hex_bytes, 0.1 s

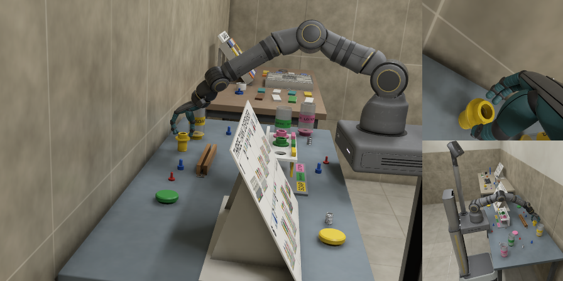R -65 474 1643, 0 100 0, -88 0 47, 43, tips 12 10 105, 20 66 105, 5 66 105. Base. Camera 539, 2 29 96, 100 -6 0

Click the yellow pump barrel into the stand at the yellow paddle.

8008008008008008009148008008008007F38008007F1800800800800
